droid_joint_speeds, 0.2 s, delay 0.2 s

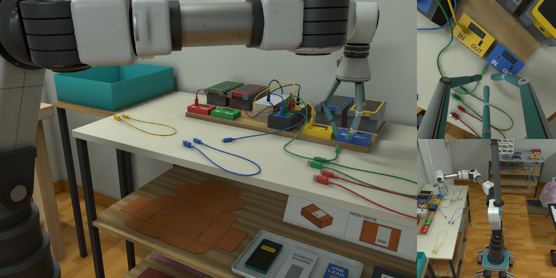R joints 99 56 -96 72 92 -87 99, 667 -501 59, 0 0 -100, 13 -99 0, 25, tips 0 -19 199, 16 9 200, -16 9 199. Torso joints 272. Base. Camera -305 -700 403, 78 51 -36, 55 -84 0

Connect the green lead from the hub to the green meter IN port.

[-0.07, -0.02, 0.02, 0.03, -0.04, 0.04, 1.09, 0.86, 0.000, 0.000, 0.000, 0.000, 0.000, 0.000, 0.000, 0.000, 0.000, 0.000, 0.000, 0.000, 0.00]
